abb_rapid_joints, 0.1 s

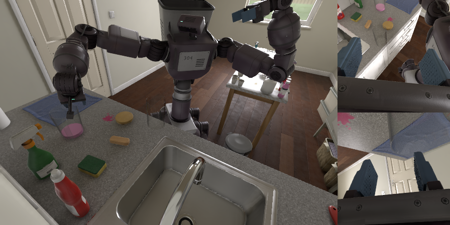R joints 83 106 -89 88 -84 107 -14, 420 -668 1096, -54 -18 -83, 22 -97 6, 60. L joints 81 43 1 119 -61 83 -3, 407 89 1439, -14 -92 -37, -97 20 -14, 94. Torso joints 223. Camera 1127 -413 1532, -76 21 -61, 24 97 4
T_ROB_R: MoveAbsJ [83.2,105.7,-88.6,88.4,-84.1,107.4,-14.0], vmax, fine, tool0;
T_ROB_R: g_MoveTo 60.0;
T_ROB_L: MoveAbsJ [81.3,42.6,1.1,118.9,-61.0,82.8,-3.4], vmax, fine, tool0;
T_ROB_L: g_MoveTo 94.0;
Set_torso [223.2];

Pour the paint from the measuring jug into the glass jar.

T_ROB_R: MoveAbsJ [82.9,105.1,-88.7,87.7,-84.7,107.2,-14.4], vmax, fine, tool0;
T_ROB_L: MoveAbsJ [81.2,42.6,1.1,118.9,-61.0,82.8,-3.4], vmax, fine, tool0;
